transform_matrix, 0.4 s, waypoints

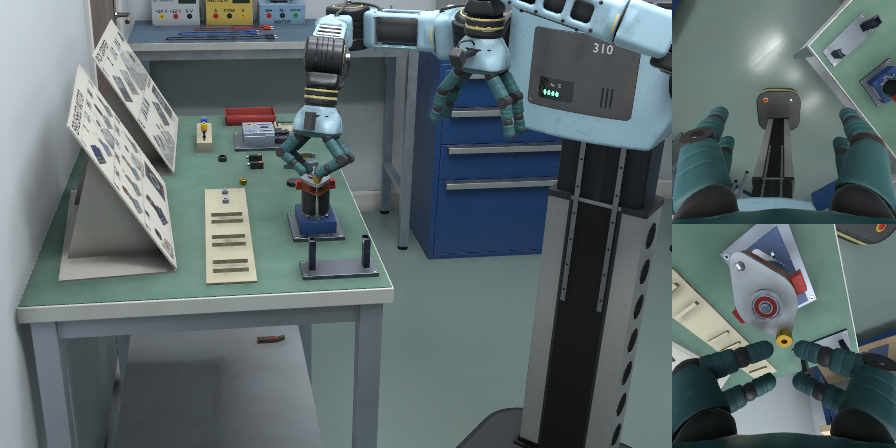R 456 -343 116, 24 8 -97, -29 96 0, 17, tips 19 -17 109, 19 16 109, -19 16 109, -19 -16 108. L 408 -52 273, 0 0 -100, 0 -100 0, 112, tips 19 66 131, 19 -66 131, -19 -66 131, -19 66 131. Base. Camera 1591 555 657, -74 -55 -40, -60 80 2
right matrix: -0.925 -0.292 0.242 0.456 -0.281 0.957 0.078 -0.343 -0.255 0.004 -0.967 0.116; gripper: 0.017; thumb: 0.019 -0.017 0.109; index: 0.019 0.016 0.109; middle: -0.019 0.016 0.109; ring: -0.019 -0.016 0.108
left matrix: 1.000 0.000 -0.002 0.408 0.000 -1.000 0.002 -0.052 -0.002 -0.002 -1.000 0.273; gripper: 0.112; thumb: 0.019 0.066 0.131; index: 0.019 -0.066 0.131; middle: -0.019 -0.066 0.131; ring: -0.019 0.066 0.131
base: 0.000 0.000 0.000

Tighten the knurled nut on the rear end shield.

right matrix: -0.204 -0.977 0.057 0.440 -0.943 0.212 0.256 -0.327 -0.262 -0.002 -0.965 0.116; middle: -0.019 0.016 0.108; ring: -0.019 -0.016 0.109
left matrix: 1.000 0.000 -0.002 0.408 0.000 -1.000 0.001 -0.052 -0.002 -0.001 -1.000 0.273
